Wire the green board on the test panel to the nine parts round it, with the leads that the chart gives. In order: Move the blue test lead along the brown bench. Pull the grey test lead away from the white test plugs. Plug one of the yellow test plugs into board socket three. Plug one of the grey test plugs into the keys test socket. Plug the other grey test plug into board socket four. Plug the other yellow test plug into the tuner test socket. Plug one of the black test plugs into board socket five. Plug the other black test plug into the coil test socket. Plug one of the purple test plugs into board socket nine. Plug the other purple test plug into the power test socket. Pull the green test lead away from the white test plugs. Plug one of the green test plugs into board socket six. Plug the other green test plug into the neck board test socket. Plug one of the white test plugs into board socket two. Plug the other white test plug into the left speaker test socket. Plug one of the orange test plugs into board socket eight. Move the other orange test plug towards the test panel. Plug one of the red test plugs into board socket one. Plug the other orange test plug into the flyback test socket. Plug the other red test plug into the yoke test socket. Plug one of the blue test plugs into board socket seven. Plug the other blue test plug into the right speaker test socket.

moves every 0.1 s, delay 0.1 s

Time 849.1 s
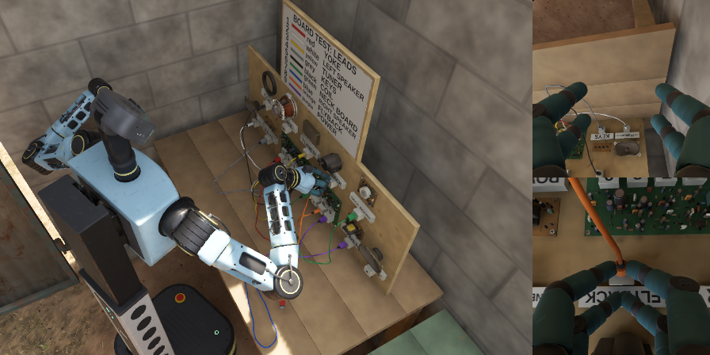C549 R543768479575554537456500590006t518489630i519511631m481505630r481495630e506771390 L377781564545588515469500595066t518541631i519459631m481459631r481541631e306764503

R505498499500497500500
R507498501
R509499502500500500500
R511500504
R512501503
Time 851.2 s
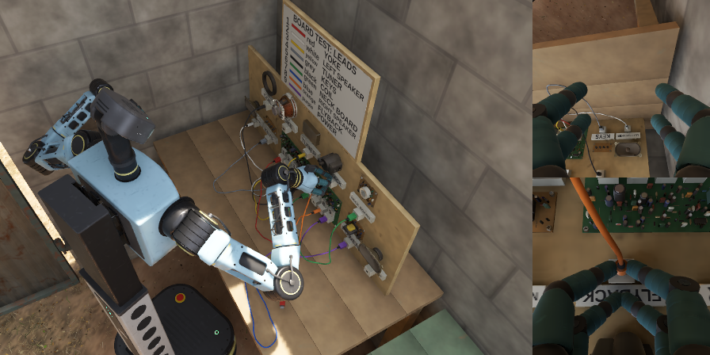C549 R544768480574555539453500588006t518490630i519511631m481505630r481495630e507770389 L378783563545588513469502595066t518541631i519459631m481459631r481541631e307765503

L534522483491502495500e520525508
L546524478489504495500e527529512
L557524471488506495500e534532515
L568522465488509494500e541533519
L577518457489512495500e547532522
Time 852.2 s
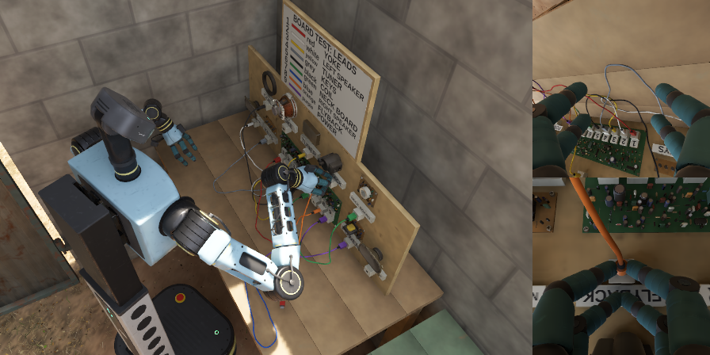C549 R544768480574555539453500588006t518490630i519511631m481505630r481495630e507770389 L427796535551583479495528596066t518541631i519459631m481459631r481541631e335785516

L561489429508523503500e565498529
L550489432511522504500e562491528
L539492438513521504500e556485526
L528495446514518504500e550483523
L519498455515516504500e543482519
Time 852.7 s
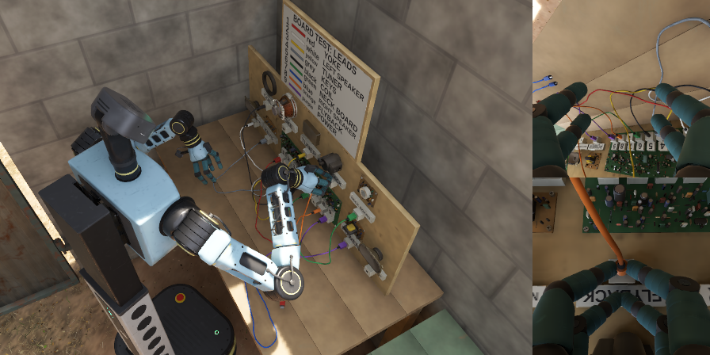C549 R544768480574555539453500588006t518490630i519511631m481505630r481495630e507770389 L447793511540588475520518596066t518541631i519459631m481459631r481541631e360785527

R498499498 L512501464514513503500e535482515
L507501473512510503500e527484512
L504502482509507502500e519488508
L501501489506505501500e512492505
hold
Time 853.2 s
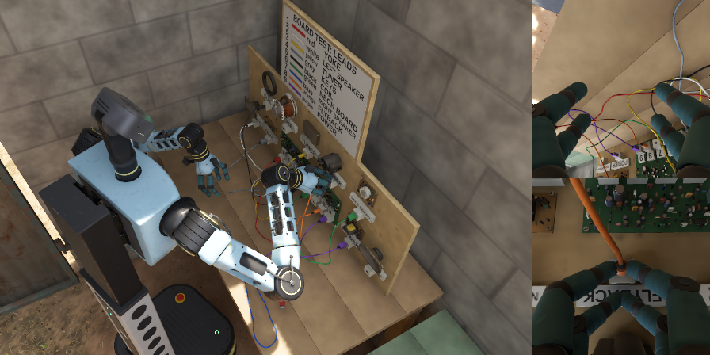C549 R544768480574555539453500588006t518490630i519511631m481505630r481495630e507770389 L453793497532594486536501593066t518541631i519459631m481459631r481541631e374778533

L499500497
hold
hold
hold
R499499499
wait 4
Rm500466471r500534471
Rm500467471r500533471
Rt500526485m500468472r500532472
Rt500521488i500467478m500474479r500526479 Lt500496500i500505500m500505500r500495500
Rt500509496i500486494m500491494r500509494 Lt500498500i500503500m500504500r500497500
R498499498t500499500i500501500m500505501r500495501 Lt500489499i500518498m500518498r500482498
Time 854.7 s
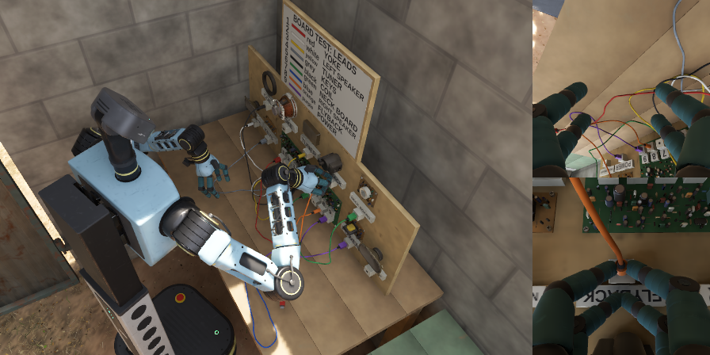C549 R544768480574555539453500588006t518490630i519511631m481505629r481495629e507770389 L453793496532594487538500593065t518541631i519459631m481459631r481541631e376778533

Rt500497500i500503500m500508501r500492501 Lt500495500i500505500m500505500r500495500
Rt500495500i500504500m500509501r500491501 Lt500495500i500505500m500505500r500495500
Rt500483500i500515499m500521501r500479501 Lt500494499i500508499m500507499r500492499
Rt500485501i500516499m500519501r500481501 Lt500485496i500523494m500523494r500477494
Rt500490501i500511500m500514501 Lt500497500i500505500m500504500r500496500
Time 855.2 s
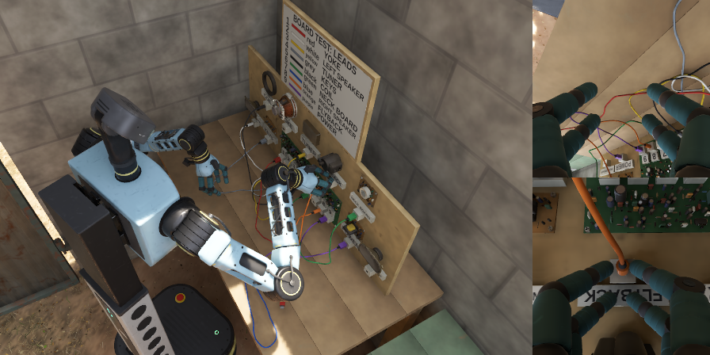C549 R544768480574555539453500588020t518482630i519518631m481516630r481485630e507770389 L453793496532594487538500593045t518531631i519470631m481471630r481529631e376778533

Ri500504500 Lt500503501i500493501m500493501r500507501
Li500487503m500487503r500513503
Rr500500501
hold
Rm500499500
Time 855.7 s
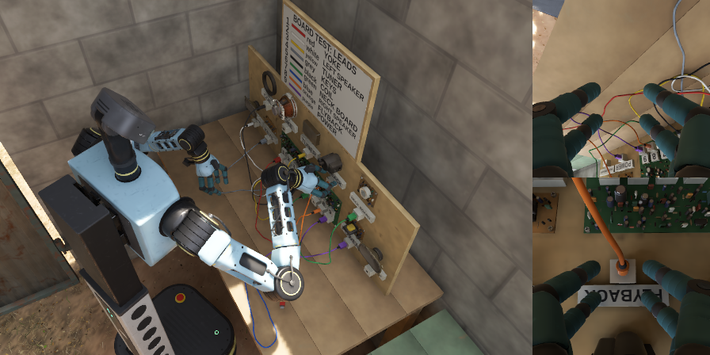C549 R544768480574555539453500588040t518472631i519528631m481529631r481470631e507770389 L453793496532594487538500593042t518529631i519471631m481472631r481528631e376778533

R498499499
hold
R495498497r500501500
R491496496
R484492492
R478488488
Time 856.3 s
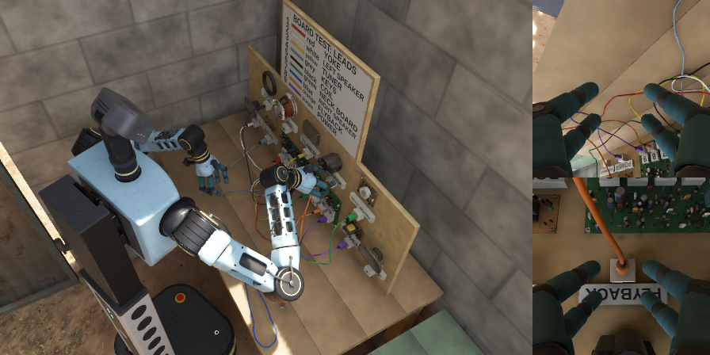C549 R543767479574555539453500588040t518472631i519528631m481529631r481471631e507770388 L453793496532594487538500593043t518530631i519470631m481470631r481530631e376778533

R476485489498500503500
R478484491496499506500
R480487491494498511500
R480490488492497515500 L500499500
R478494482489497519500e509489509 L503497499500502500500
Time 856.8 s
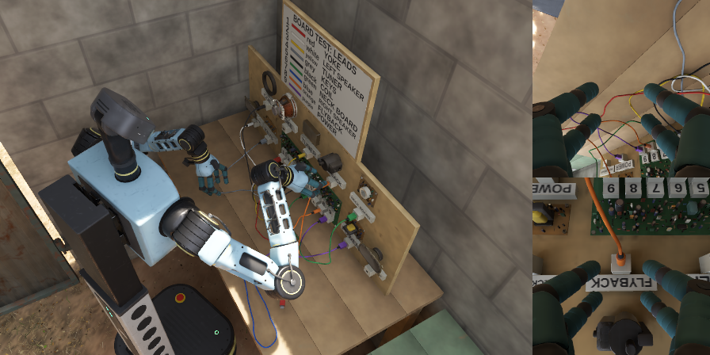C549 R534762475570561538452500588040t518472631i519528631m481529631r481472631e507769390 L453793496532594487538500593043t518530631i519470631m481470631r481530631e376778533

R475495477488496521500e512481502 L507494497500504500500
R473497472486496522500e514474496 L517488494500509500500e522486506
R471497470486496522500e514469489 L526482492500515500500e533478507
R470498470486496523500e513464485 L536475490500520500500
R471499471485496523500e512462482 L543470488500524500500
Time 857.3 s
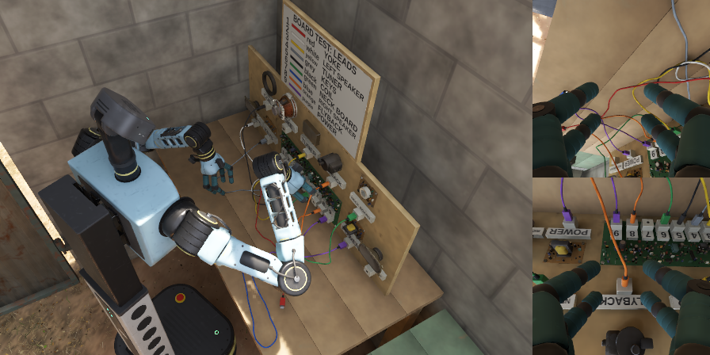C549 R524762466548583529448500585040t518472631i519528631m481529631r481472631e512762390 L459790494530594484548500588043t518530631i519470631m481470631r481530631e381774534

R473500473485496523500e509463484 L547467486500526500500e553462499
R476499474485496522500e506467485 L548466486500526500500e553458495
R482499475488494518500e502469480 L548466486500527499500
R488500475491492513500e497469471 L547466486500526499500
R498501473497489506500e486461451 L544468487500525499500
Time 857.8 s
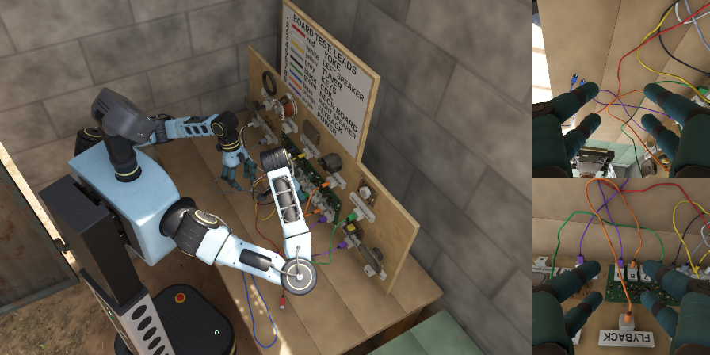C549 R515762455523596515443501582040t518472631i519528631m481529631r481472631e515748383 L478778489521594475575501566043t518530631i519470631m481470631r481530631e402760533

R508501471502487500500e471437433 L540471488501523499500
R520501472506484494500e452411425 L531477490501518498500
R529500474509482490500 L521483492501513498500
R535500473512482489500 L511490496
R536499470514482489500 L505495500500504499500
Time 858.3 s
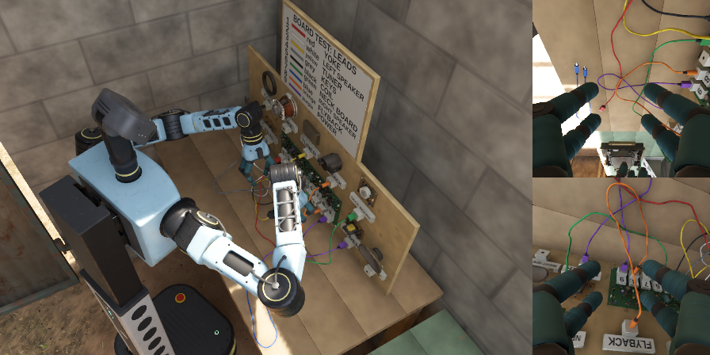C549 R519764446521596521429500571040t518472631i519528631m481528631r481472631e503724360 L491769485514595471589501545043t518530631i519470631m481470631r481530631e417748524

R532500464516483489500
R526500461517483489500 L500499500
R517501462516484490500
R510501466514485491500
R507501475511488493500
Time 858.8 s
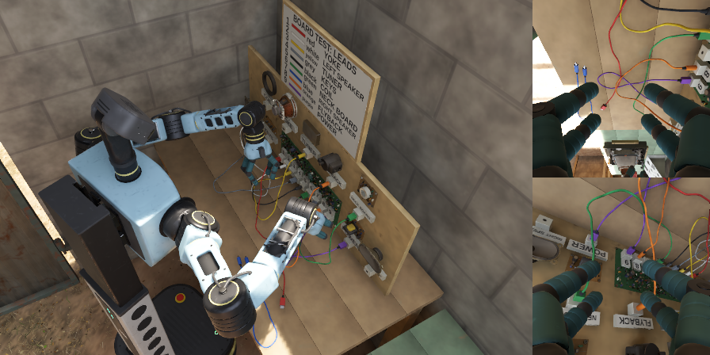C549 R531764432525585547413499549040t518472631i519528631m481528631r481472631e477709344 L492767485513595470591500542043t518530631i519470631m481470631r481530631e418746523

R506500483508491494500
R504500490505495496500
R502500495
hold
R499499499500500500500
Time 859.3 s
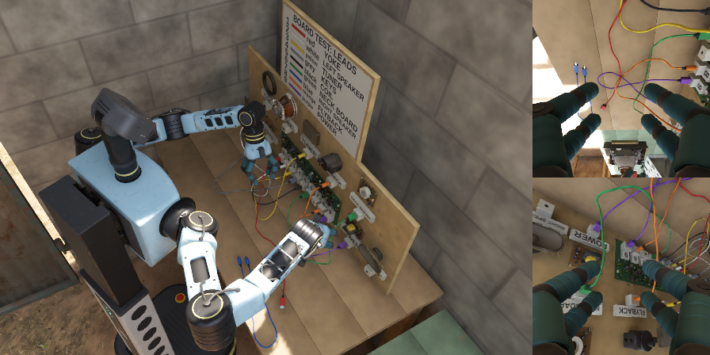C549 R534764427525578557409500541040t518472631i519528631m481528631r481472631e468714340 L492768485514595470591500542043t518530631i519470631m481470631r481530631e418746523

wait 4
R498499500
R497499500
hold
hold
hold
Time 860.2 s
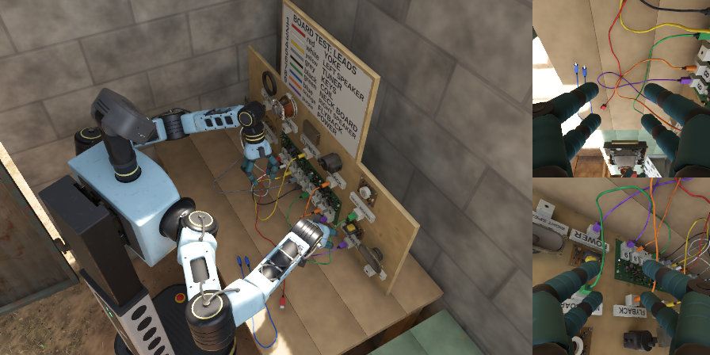C549 R533764427525578557409500541040t518472631i519528631m481528631r481472631e467714340 L492768485514595470591500542043t518530631i519470631m481470631r481530631e418746523

hold
B499499494
B498497482
B497494467
B495491454
B493489442
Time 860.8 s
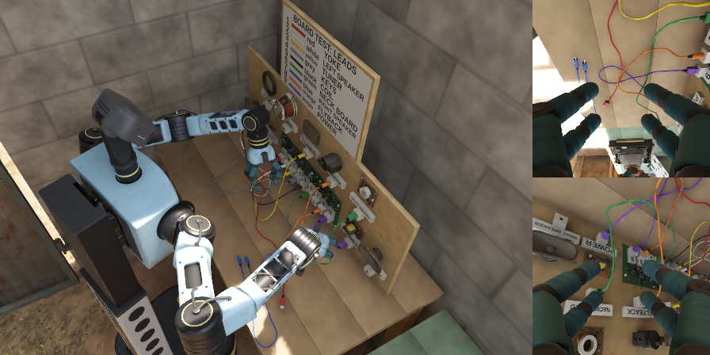C549 R533764416529578555412500547040t518472631i519528631m481528631r481472631e463714335 L496768477512594469593500536043t518530631i519470631m481470631r481530631e423746520

B492488433
R497499500 B492487427
B491486425
B491486426
B492487430
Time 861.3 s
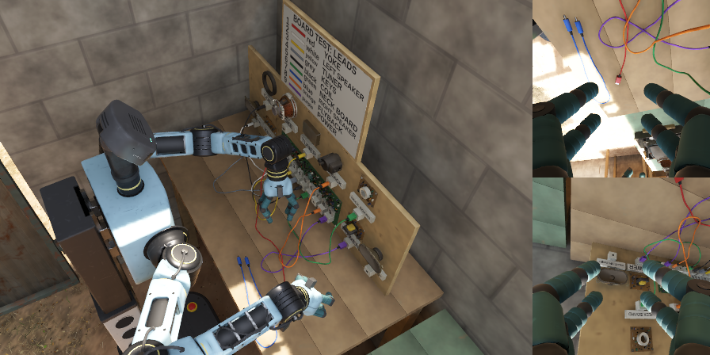C549 R528764379541578547424500565040t518472631i519528631m481528631r481472631e440714314 L506768446504595468599500514043t518530631i519470631m481470631r481530631e445746504

B493489437
B494491448
B496493461
B497495476
B499498490
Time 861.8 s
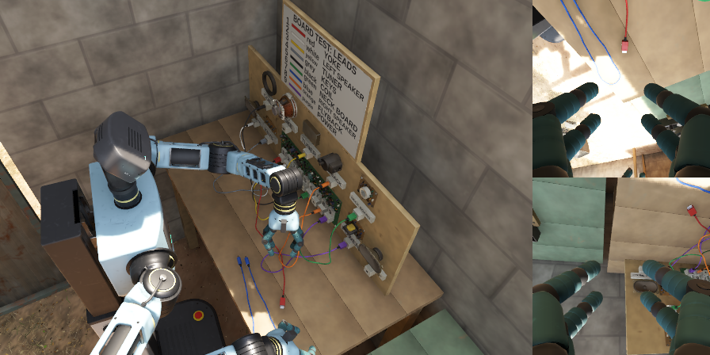C549 R515764344550578537440500580040t518472631i519528631m481528631r481472631e416713301 L508767415497595468600500492043t518530631i519470631m481470631r481530631e461746486

hold
hold
R499499501
hold
hold
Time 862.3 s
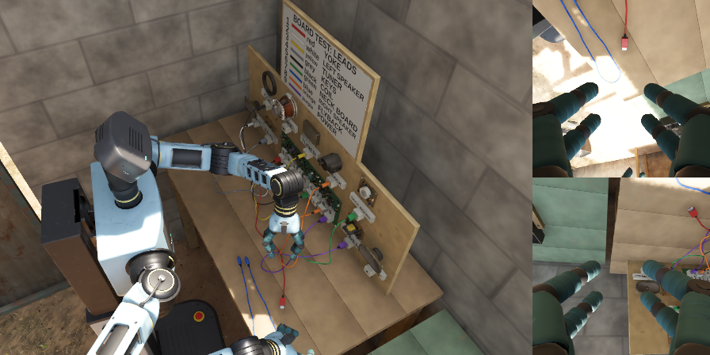C549 R514764344550578537441500581040t518472631i519528631m481528631r481472631e414714300 L508768414497594467600500491043t518530631i519470631m481470631r481530631e462746484

hold
hold
hold
R499501501 L498502501
R498508500e501509500 L498508500e500508499
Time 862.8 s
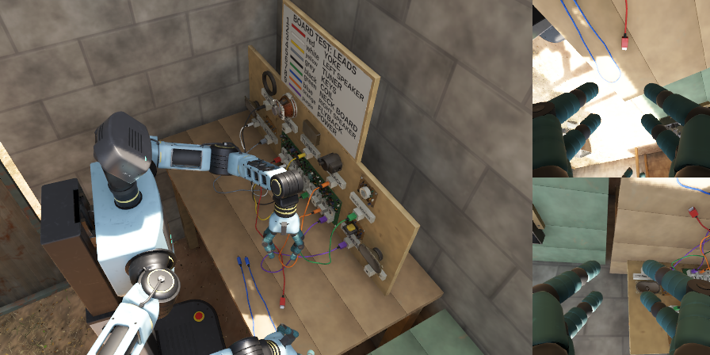C549 R514764343550578537441500581040t518472631i519528631m481528631r481472631e414714300 L508768414497595468600500491043t518530631i519470631m481470631r481530631e462746484

R498517500e501518500 L498517500e500517499
R498526501e501525500 L499526501e500525499
R499531501e502528500 L499532501e500530499
R499532501e502529500 L499533501e500531499
R499531501e501530500 L499531501e500531499
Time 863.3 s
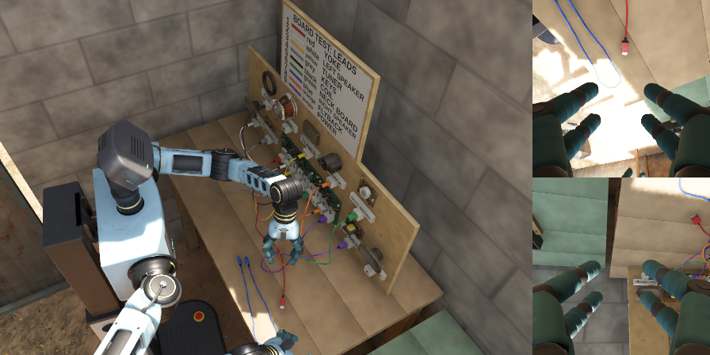C549 R514773343550578537441500581040t518472631i519528631m481528631r481472631e414720300 L508776414497595468600500491043t518530631i519470631m481470631r481530631e462753484

R499530501e501531500 L499530501e500530499
R498531500e501532500 L498531500e500531499
R499529500e501531500 L498529500e500530499
R499524500e500531500 L498524500e501527498
Re501521500 L499514501
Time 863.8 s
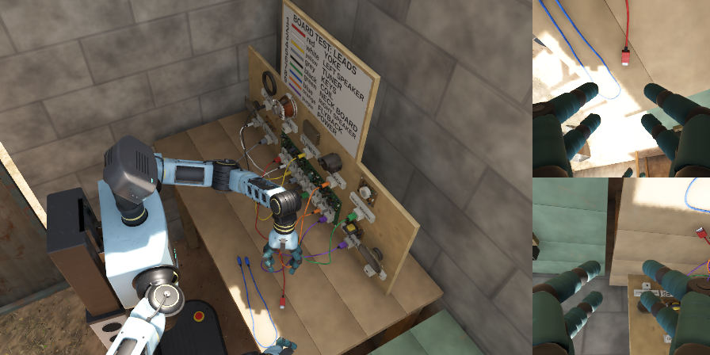C549 R514785343550578537441500581040t518472631i519528631m481528631r481472631e414732300 L508788414497595468600500491043t518530631i519470631m481470631r481530631e462765484

hold
R498501501
hold
hold
hold
L498505500
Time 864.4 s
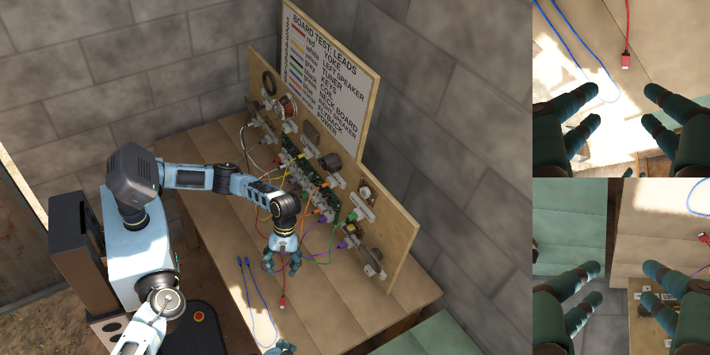C549 R514788343550578537441500581040t518472631i519528631m481528631r481472631e414737301 L508791414497595468600500491043t518530631i519470631m481470631r481530631e462769484

L498510499
L497520499
L496528498
L496534498
L495536497
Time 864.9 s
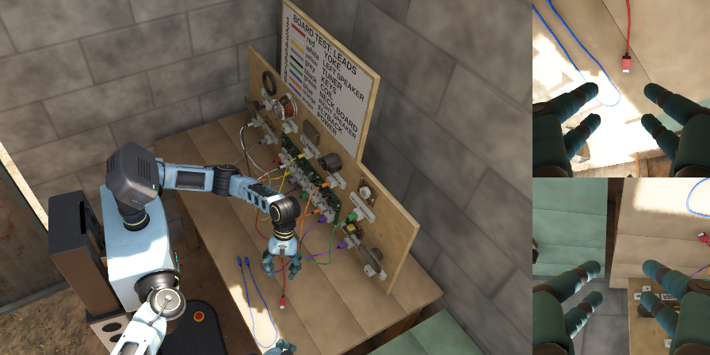C549 R514788343550578537441500581040t518472631i519528631m481528631r481472631e414737301 L507795413497595467600500491043t518530631i519470631m481470631r481530631e462772484

L496531497
L496523498
L497513499
hold
L499502501
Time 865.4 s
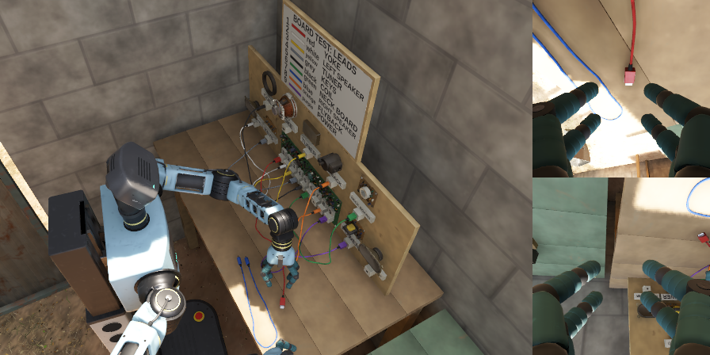C549 R514788343550578537441500581040t518472631i519528631m481528631r481472631e414737301 L506807412497595468600500491043t518530631i519470631m481470631r481530631e460778485

hold
hold
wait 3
L497500499498500500500t500495500i500505500m500505500r500495500
L496501497496500500500
L495504496491500500500i500505500m500505500r500495500
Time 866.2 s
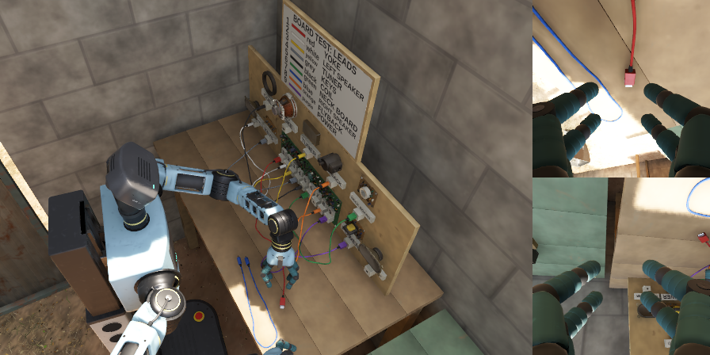C549 R514788343550578537441500581040t518472631i519528631m481528631r481472631e414737301 L506808412497595468600500491043t518529631i519470631m481470631r481530631e460778485

L495507494487500501500t500495500i500505500m500505500r500495500
L496511494482500501500t500498499i500504499m500504499r500496499
L498514494478500502500t500488496i500518494m500518494r500482494
L500516495475500502500t500496499i500507498m500507498r500493498
L502518495475500502500t500489497i500517494m500517494r500483494
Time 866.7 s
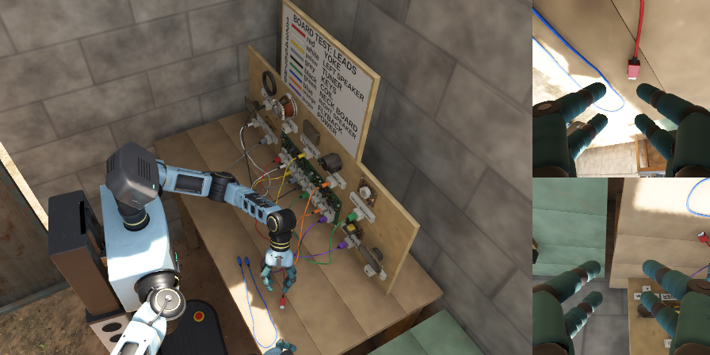C549 R514788343550578537441500581040t518472631i519528631m481528631r481472631e414737301 L505811409496587451600500491024t518521630i519480630m481480630r481520630e456785488

L505519496475500502500t500505503i500493503m500493503r500507503
L507520497475500502500
L508521498478499501500
L507521499481499501500
L506520499486499500500
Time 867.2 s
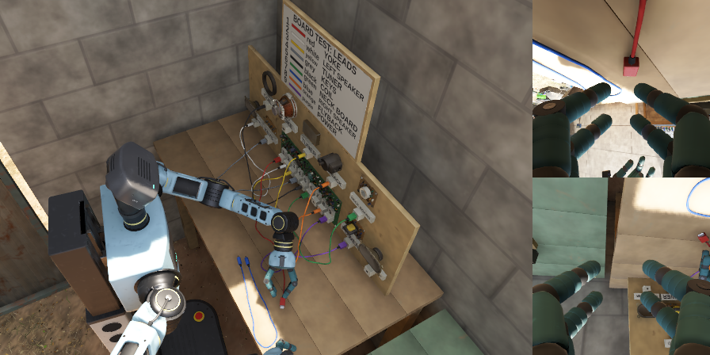C549 R514788343550578537441500581040t518472631i519528631m481528631r481472631e414737301 L507818407493566425600501491023t518521631i519481631m481481630r481519631e449796490

L504518499491500500500
L502513499
L500509500
hold
hold
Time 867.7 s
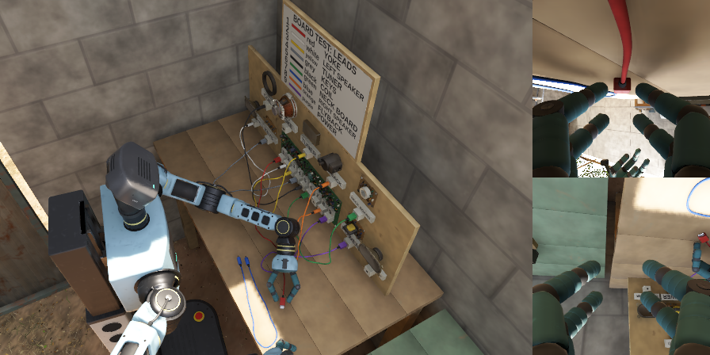C549 R514788343550578537441500581040t518472631i519528631m481528631r481472631e414737301 L509824406492556418600500491026t518521631i519479631m481479631r481521631e446800488

hold
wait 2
Lt500494500i500505500m500505500r500495500
hold
Lt500494500i500505500r500495500
L500499500t500494500i500506500m500505500r500495500
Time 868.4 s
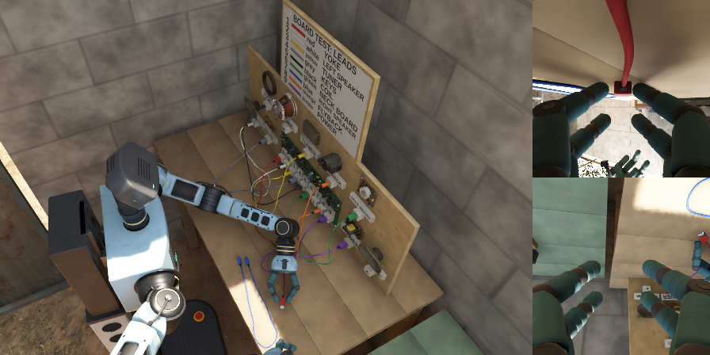C549 R514788343550578537441500581040t518472631i519528631m481528631r481472631e414737301 L509824406493556418600500491020t518517632i519481631m481482631r481518631e446800488

Lt500494500i500506500m500505500r500495500
Lt501498499i500503499r500495500
Li500501499m500505500r500495500
Lt500500499m500505500r500495500
Lm500505500r500495500
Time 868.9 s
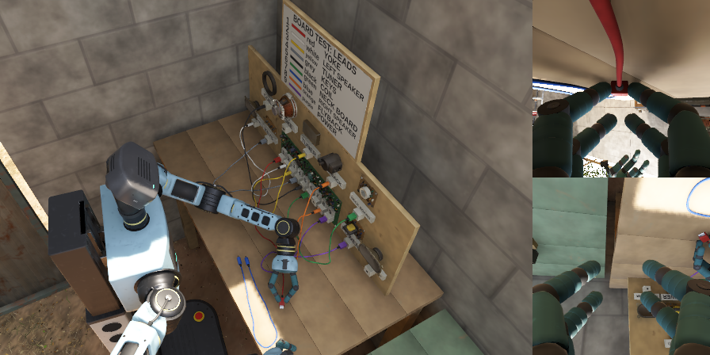C549 R514788343550578537441500581040t518472631i519528631m481528631r481472631e414737301 L509824406492556418600500491014t519513632i519483632m481488631r481512631e446800488

Lm500505500r500495500
Lm500501500r500499500
Lt500489495i500518493m500515492r500485492
Lt500478489i500533482m500529480r500471480
Lt500472483i500541472m500537470r500463469
